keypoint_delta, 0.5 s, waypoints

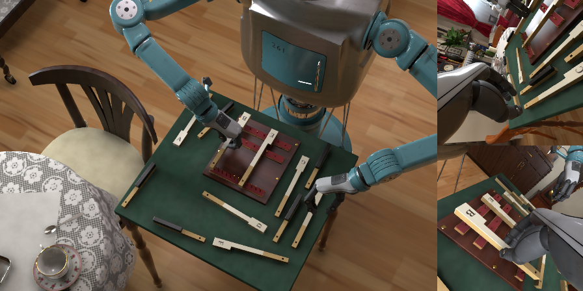R -36 1537 875, -3 100 3, 88 4 -48, 7, tips 14 34 125, 20 57 125, 4 57 125. L 210 1491 635, -19 91 -36, 97 13 -19, 21, tips 15 -29 124, 21 -65 125, 4 -65 125. Base. Camera 2406, -4 87 49, 100 4 0

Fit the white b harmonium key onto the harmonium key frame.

R501511501505501495492501502t500513496i500493498m500494497 L500500500505501499496499501t500501500i500500500m500500500 B500500500
